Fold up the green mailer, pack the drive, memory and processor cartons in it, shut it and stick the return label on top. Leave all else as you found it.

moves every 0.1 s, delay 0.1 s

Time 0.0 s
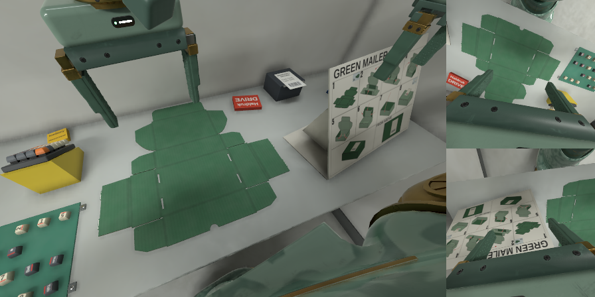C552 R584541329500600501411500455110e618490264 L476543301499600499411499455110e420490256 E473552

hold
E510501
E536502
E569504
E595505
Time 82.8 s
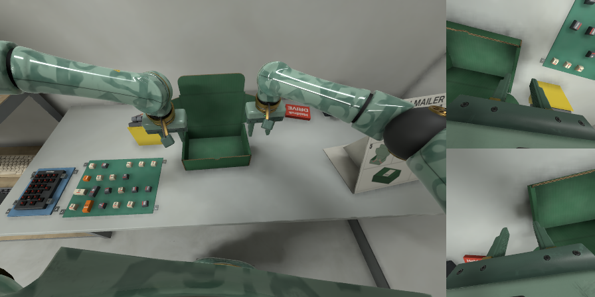C554 R533615350500600505400500492050e585556297 L462612339499598518400500492040e401529304 E506554

R505500497 B501501505
R507500497500501500500 B501501506
R507499496500502500500 B501500507
R509499496500502500500 B502500509
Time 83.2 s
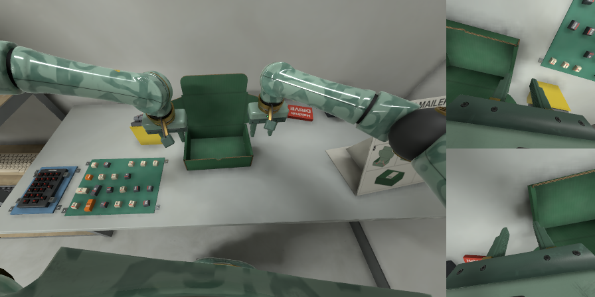C554 R535615349500600505400500493050e587556296 L462612339499598518400500492040e401529304 E506554

R510500495500502500500 B502501510
R511500495500502500500 B502501511
R512500494500502500500 B502501513
R514499493500503500500 B502501514
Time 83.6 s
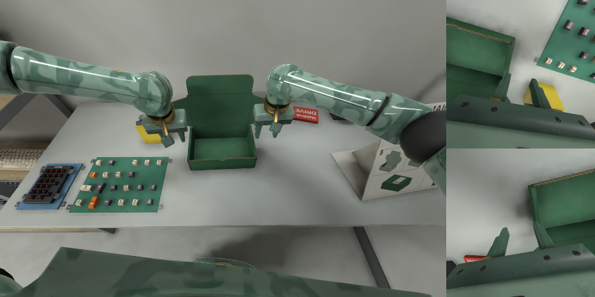C554 R540615347500600505400500496050e592555294 L462612339499598518400500492040e401529304 E506554

R515500492499503500500 B502501515
R515500492499503500500 B503501516
R516500491500504500500 B503501517
R517499490500504500500 B503501518
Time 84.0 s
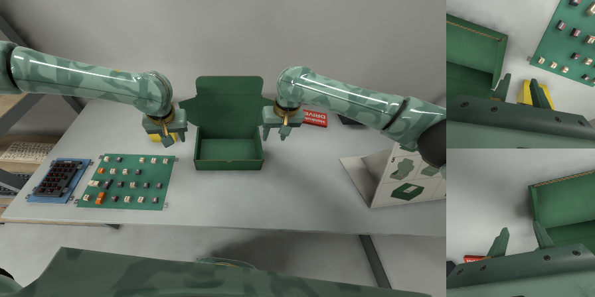C554 R546615344500600505400500501050e598555291 L462612339499598518400500492040e401529304 E506554

R518499489500504500500 B503502519
R519499489500504500500 B504502520
R519500488500504500500 B504501521
R519500488499504500500 B503501521
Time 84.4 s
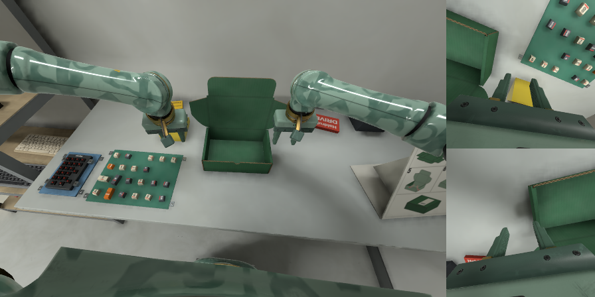C554 R554615339500600505400500507050e606554287 L462612339499598518400500492040e401529304 E506554

R520500486499504500500 B504502522
R520499485500505500500 B504502523
R520500486500505500500 B504502523
R521500485500505500500 B504502523
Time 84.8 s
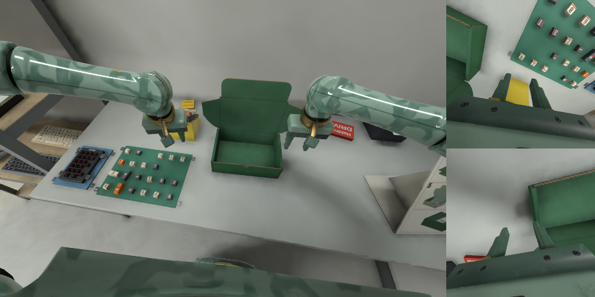C554 R563615333500600505401500514050e613554280 L462612339499598518400500492040e401529304 E506554

R521500484499505500500 B504501524
R520500483499505500500 B504501524
R520500483500505500500 B504502524
R520499482500505500500 B504502524
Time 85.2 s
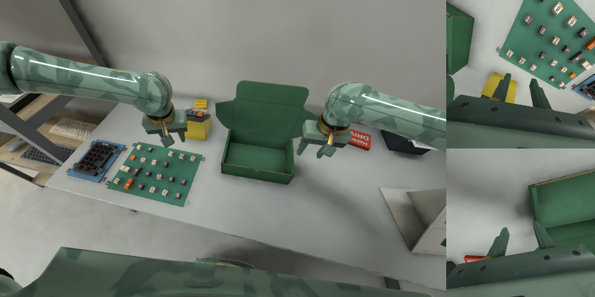C554 R572615327501600505402500521050e621552272 L462612339499598518400500492040e401529304 E506554

R519499482500504500500 B504502524
R519500482500504500500 B504502524
R519500482499505500500 B504502524
R518499482499505500500 B504502524
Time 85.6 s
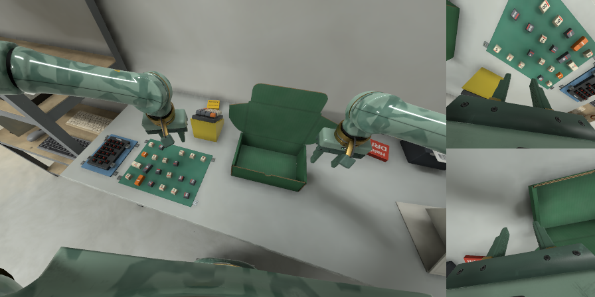C554 R580615319501600506404499528050e628551263 L462612339499598518400500492040e401529304 E506554

R517499481500505500500 B504501524
R517500481500505500500 B504501523
R517500481499505500500 B504502523
R516499482499504500500 B504502522
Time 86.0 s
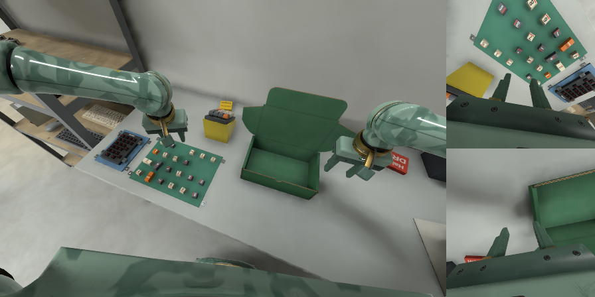C554 R588615311501600505407499536050e633549253 L462612339499598518400500492040e401529304 E506554

R514499482500504499500 B504502521
R514500482500504500500 B504501521
R514500483500504500500 B503501520
R513500484500504500500 B503502519
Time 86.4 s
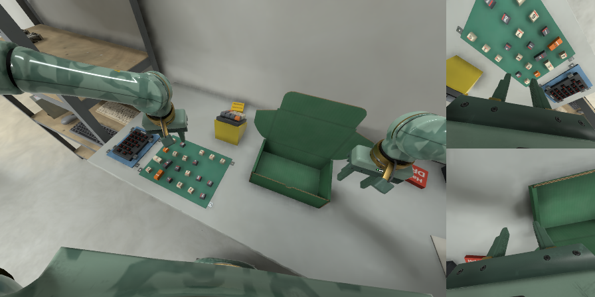C554 R595615303502600505409500542050e637547244 L462612339499598518400500492040e401529304 E506554

R511499484500504500500 B503502518
R510499485499503500500 B503501517
R510500485499503500500 B503501516
R510500486500503500500 B503501515
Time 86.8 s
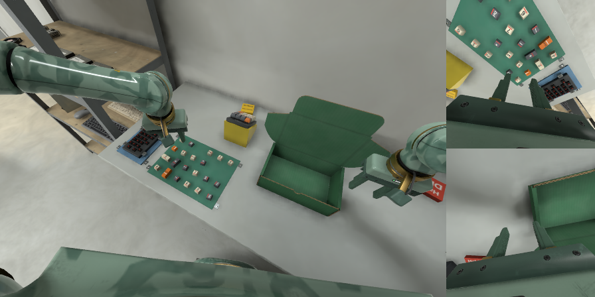C554 R600615296502600505412500547050e639544235 L462612339499598518400500492040e401529304 E506554

R508500487500503500500 B502501514
R507500488500503500500 B502501513
R506499489500502500500 B502501512
R506499491500502500500 B502500510
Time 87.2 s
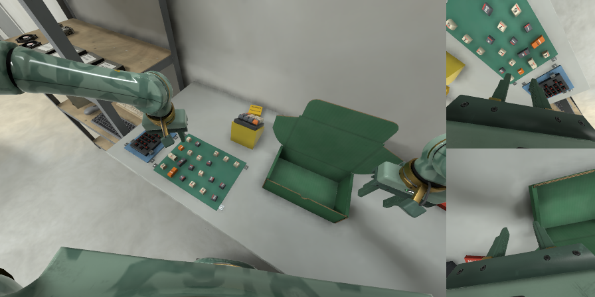C554 R604615290502600505414500551050e639542229 L462612339499598518400500492040e401529304 E506554

R505500492 B501500509
R505500492500501500500 B501501508
R503499494500501500500 B501501506
R502499496500501500500 B501500504
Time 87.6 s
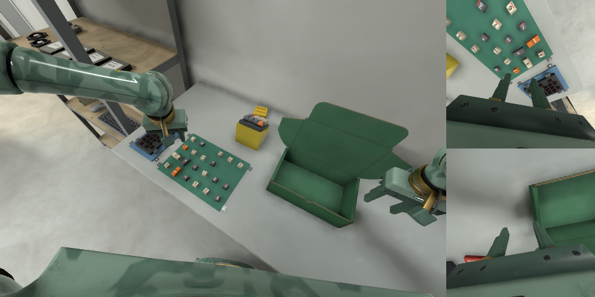C554 R606615287503600505415500553050e639540224 L462612339499598518400500492040e400529304 E506554

R502500497500501500500 B501500503
B500500502
R500500498
hold
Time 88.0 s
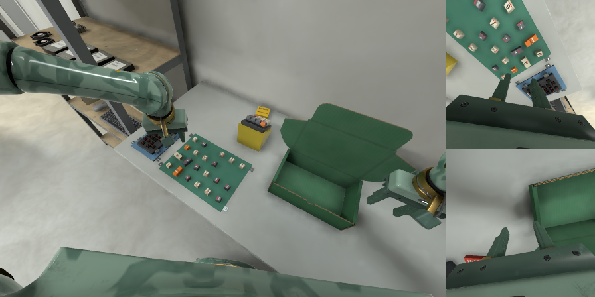C554 R607615285503600505416500554050e639540223 L462612339499598518400500492040e400529304 E506554

hold
hold
R521504489499513501513
R541508479498525502526
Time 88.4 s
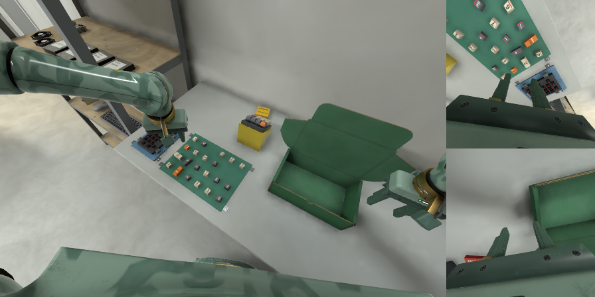C554 R607615285503600504416500554050e639540222 L462612339499598518400500492040e401529304 E506554

R549509478498530502500
R549508483498531501512
R548507491499532501500
R549505500499534500511
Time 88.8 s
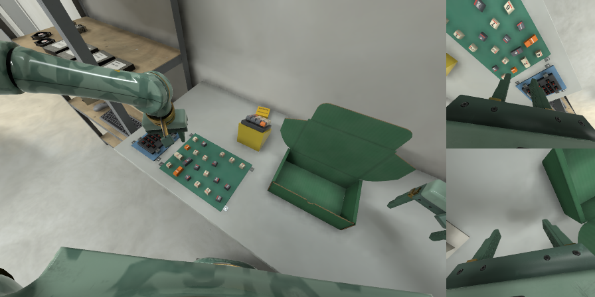C554 R627619277501600501446500584088e638535212 L462612339499598518400500492040e400529304 E506554

R550504510499536500500
R549504517500537499510
R548504521500537498500
R548503522500537497500
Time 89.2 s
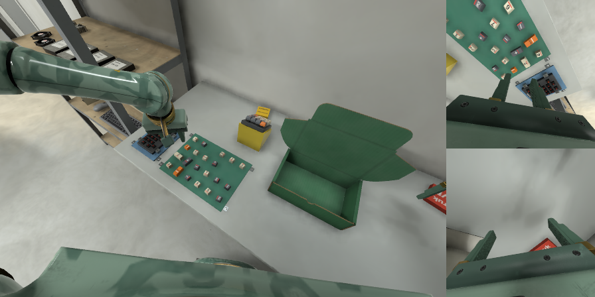C554 R648621280499600500497500600109e639536216 L462612339499598518400500492040e401529304 E506554

R548503522498537494500
R547504521495536490500
R546504521494535489500e494518550
R543504521495533489500
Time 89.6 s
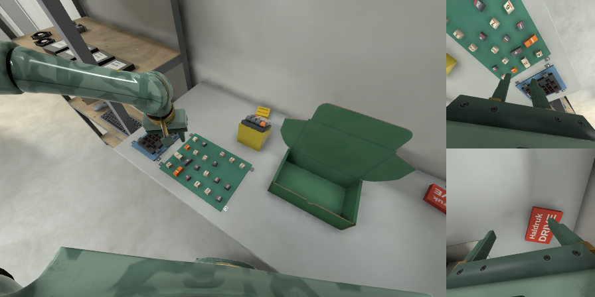C554 R670623289505600495552502585109e639544231 L462612339499598518400500492040e401529304 E506554

R526501514497521492500
R508500505
hold
hold
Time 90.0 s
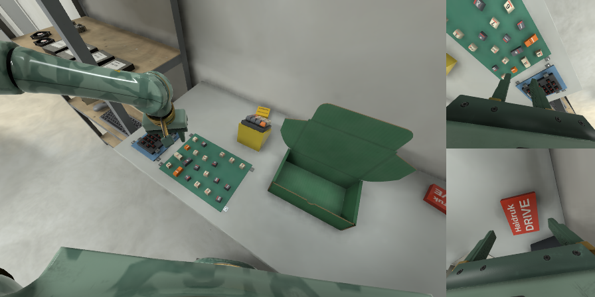C554 R682624295510599487577501564109e635549246 L462612339499598518400500492040e401529304 E506554

hold
hold
R501513502
R502526504
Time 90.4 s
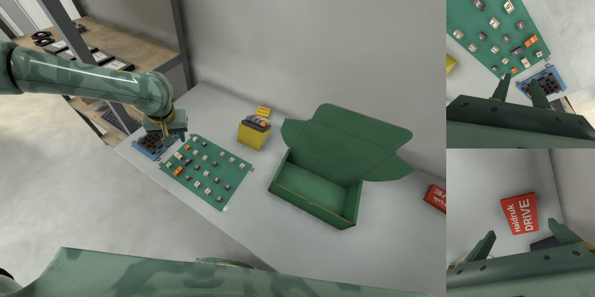C554 R682624295511598487576500564109e635549246 L462612339499598518400500492040e401529304 E506554

R502529502
R502525498500500500496
R501517497
R500508498500500500466
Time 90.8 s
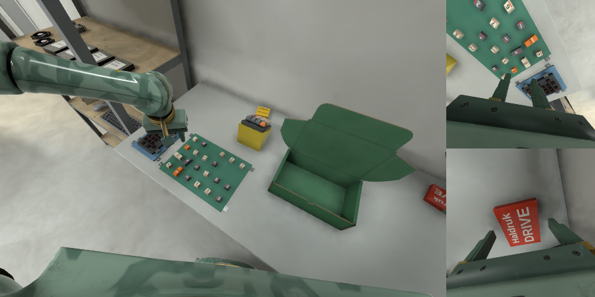C554 R683636296511598487577500564107e632556253 L462612339499598518400500492040e401529304 E506554

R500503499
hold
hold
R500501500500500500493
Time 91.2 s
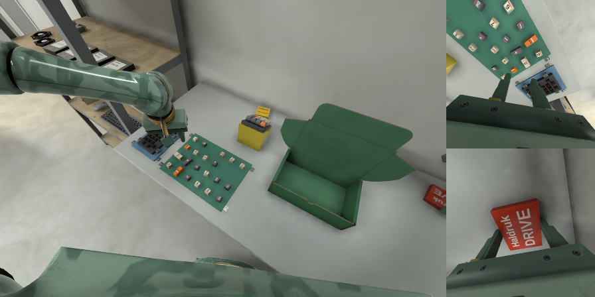C554 R683638295511598487577500564079e631557254 L462612339499598518400500492040e401529304 E506554

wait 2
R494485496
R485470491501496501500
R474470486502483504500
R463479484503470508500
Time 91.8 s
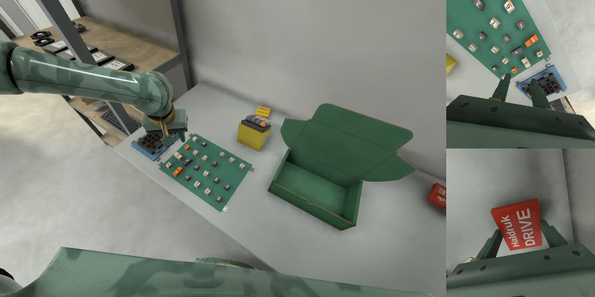C554 R680632293512599487575500566079e635551245 L462612339499598518400500492040e400529304 E506554

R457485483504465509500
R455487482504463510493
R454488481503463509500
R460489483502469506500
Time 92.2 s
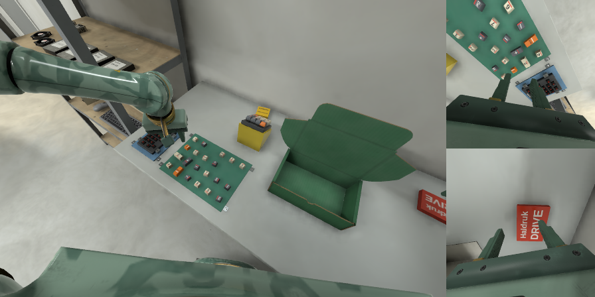C554 R663624287505600498534501594073e639541225 L462612339499598518400500492040e401529304 E506554

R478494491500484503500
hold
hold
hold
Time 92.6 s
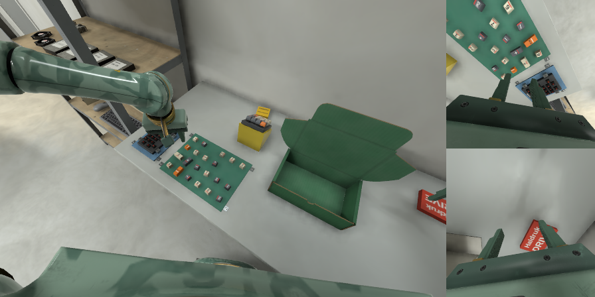C554 R652622283501600500506500600073e639538218 L462612339499598518400500492040e401529304 E506554

hold
R512502506499511497512
R526506512498522494524
R530508514498526493500
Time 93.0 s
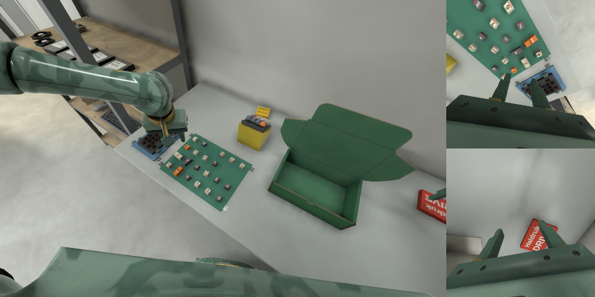C554 R654622284502600499513501599085e639539220 L462612339499598518400500492040e401529304 E506554

R530507514498527492513
R529506514497526492500
R527505513497524492500
R517503507499515494500
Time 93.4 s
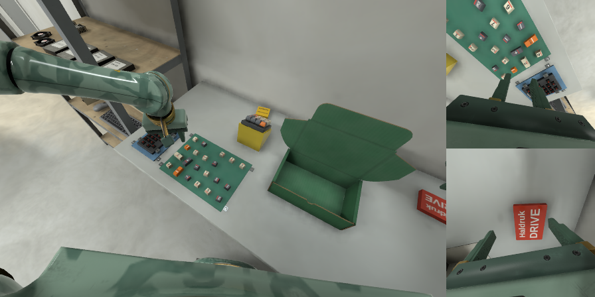C554 R667625290510599492551502586110e639545231 L462612339499598518400500492040e401529304 E506554

R506501502
hold
hold
R502510499500500500500
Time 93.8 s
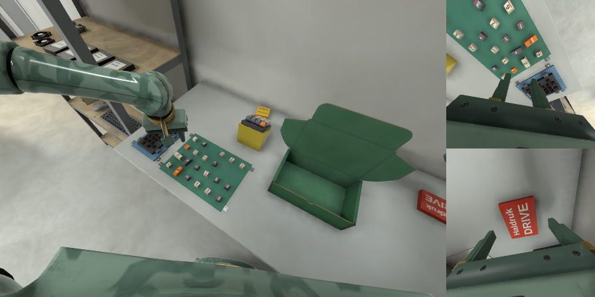C554 R672626292514598489562500579110e638547236 L462612339499598518400500492040e401529304 E506554

R504521497
R504523497
R503520497500500500496
R502515498
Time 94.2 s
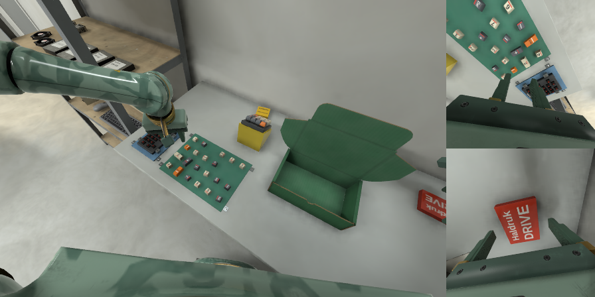C554 R673634291513598489562500579110e637550238 L462612339499598518400500492040e401529304 E506554

R501509498500500500460
hold
R500500499
hold
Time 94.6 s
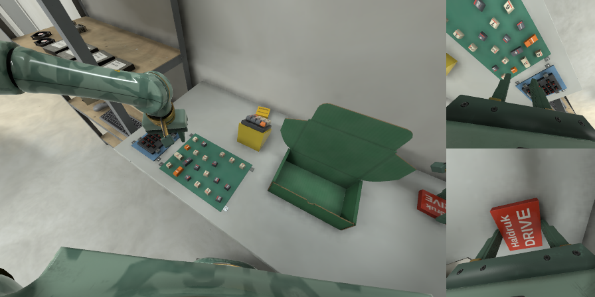C554 R674638291513599489562500578079e637552239 L462612339499598518400500492040e401529304 E506554

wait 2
R496487497
R490474494501498500500
R480473492502487504500
R471478489502475508500
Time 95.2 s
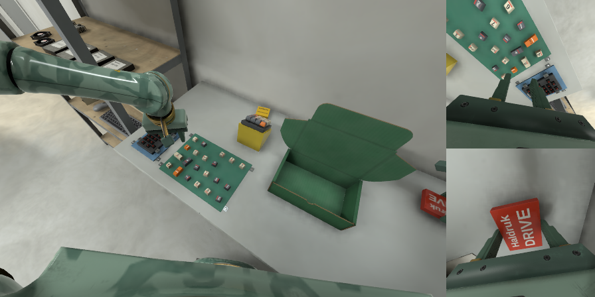C554 R672633289514599490561500579078e638549235 L462612339499598518400500492040e400529304 E506554

R465482487503468509500
R462484486503465510500
R458484485502465509500
R456485483501465507500
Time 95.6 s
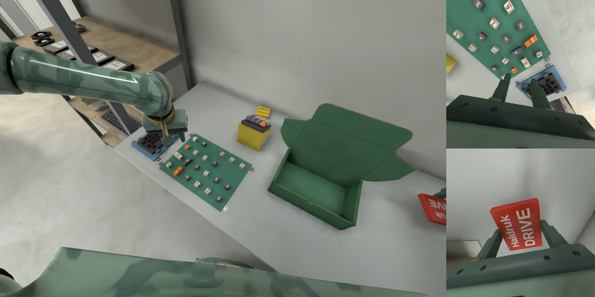C554 R657625284506600498520501598078e639540221 L462612339499598518400500492040e401529304 E506554

R455486482500464504500
R453487483500464502500e497491480
R452489487500464501500
R453490494499466501500
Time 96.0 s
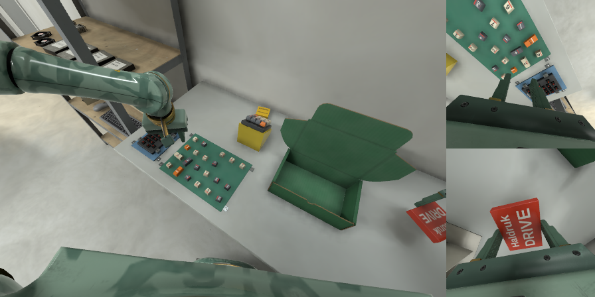C554 R638619277501600501467500594078e638533211 L462612339499598518400500492040e401529304 E506554

R453493504499471501500
R453495513500475501500
R453496520500477501500
R454497524500480500500
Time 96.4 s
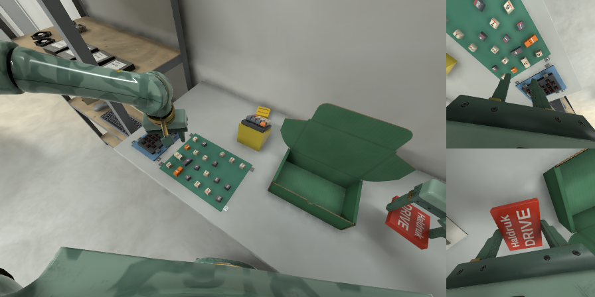C554 R617616278500600500429500570078e639535214 L462612339499598518400500492040e401529304 E506554

R455499526502487499500
R455500528504494498500
R455500528506498497500
R455499528506500497500e489521547
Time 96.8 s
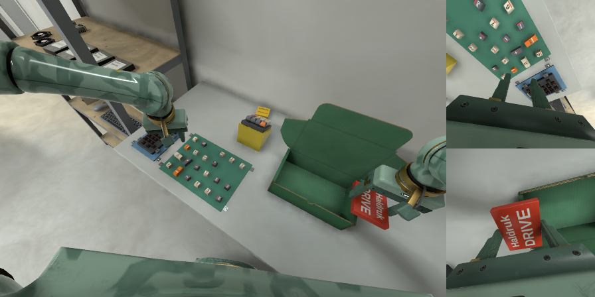C554 R597615289502600502416500554078e639545232 L462612339499598518400500492040e401529304 E506554

R456499528506500496500e484518551
R459500526507500496500
R470511520506500497500
R482525513
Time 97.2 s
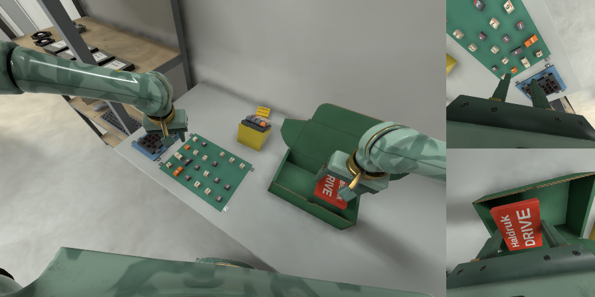C554 R578615302508599512416500554078e632554253 L462612339499598518400500492040e401529304 E506554

R493537507502500500500
R500542503
R502533500
R501521499
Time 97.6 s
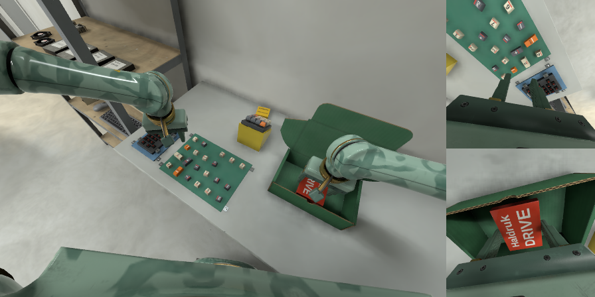C554 R574630306509598515416500554078e627563258 L462612339499598518400500492040e401529304 E506554

R501512499
R501507499500500500518
R500504499
R500501499
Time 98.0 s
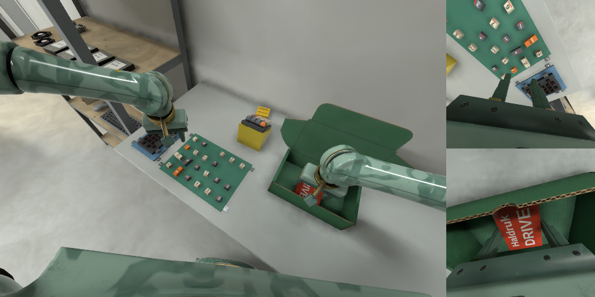C554 R574637306509598515416500554095e626566258 L462612339499598518400500492040e401529304 E506554

hold
hold
hold
R499478498 L498480502502506501508
R499457496500499500494 L497461504504512502516
